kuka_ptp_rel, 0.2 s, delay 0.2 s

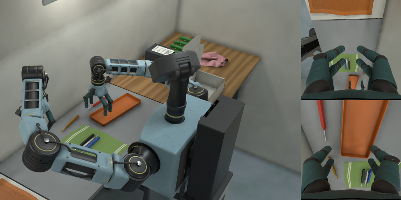R joints 81 43 -76 87 -96 97 44, 529 -215 67, -1 1 -100, -100 1 1, 90, tips 19 -53 131, 19 53 131, -19 53 131, -19 -53 131. L joints 117 40 -96 88 -70 102 47, 492 186 230, 0 0 -100, 100 -3 0, 27, tips 19 22 131, 19 -22 131, -19 -22 131, -19 22 131. Torso joints 573. Base. Camera -365 991 1162, 38 -73 -57, -86 -50 7

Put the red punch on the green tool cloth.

R: PTP_REL {A1 -1.16, A2 0.40, A3 -0.27, A4 -4.49, A5 -0.74, A6 -1.99, A7 -5.16}
R: GRIP(90.1)
